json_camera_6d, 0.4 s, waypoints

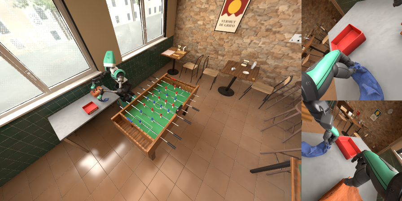R -1083 -175 1968, 2 81 59, -15 58 -80, 41, tips 15 8 125, 15 85 126, 6 44 75, -10 40 66, -21 39 59. L -953 -7 1925, 4 67 74, 73 -53 43, 0, tips 17 -40 125, 22 -55 127, 3 -49 126, -13 -47 122, -27 -49 110. Base. Camera 1436, -6 -67 -74
{"right": {"position": [-1.083, -0.175, 1.968], "rotation": [0.988, 0.069, -0.137, -0.151, 0.583, -0.798], "gripper": 0.041, "thumb": [0.015, 0.008, 0.125], "index": [0.015, 0.085, 0.126], "middle": [0.006, 0.044, 0.075], "ring": [-0.010, 0.040, 0.066], "little": [-0.021, 0.039, 0.059]}, "left": {"position": [-0.953, -0.007, 1.925], "rotation": [-0.680, -0.524, 0.513, 0.732, -0.528, 0.431], "gripper": 0.000, "thumb": [0.017, -0.040, 0.125], "index": [0.022, -0.055, 0.127], "middle": [0.003, -0.049, 0.126], "ring": [-0.013, -0.047, 0.122], "little": [-0.027, -0.049, 0.110]}, "base": [0.000, 0.000, 0.000]}

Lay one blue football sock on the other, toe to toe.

{"right": {"position": [-1.083, -0.175, 1.968], "rotation": [0.988, 0.070, -0.137, -0.151, 0.583, -0.798], "gripper": 0.041, "thumb": [0.015, 0.008, 0.125], "index": [0.015, 0.085, 0.126], "middle": [0.006, 0.043, 0.075], "ring": [-0.010, 0.040, 0.066], "little": [-0.021, 0.039, 0.059]}, "left": {"position": [-0.915, -0.053, 1.930], "rotation": [-0.504, -0.634, 0.587, 0.849, -0.240, 0.470], "gripper": 0.000, "thumb": [0.021, -0.081, 0.099], "index": [0.018, -0.026, 0.113], "middle": [0.006, -0.036, 0.118], "ring": [-0.013, -0.048, 0.122], "little": [-0.028, -0.050, 0.109]}, "base": [0.000, 0.000, 0.000]}
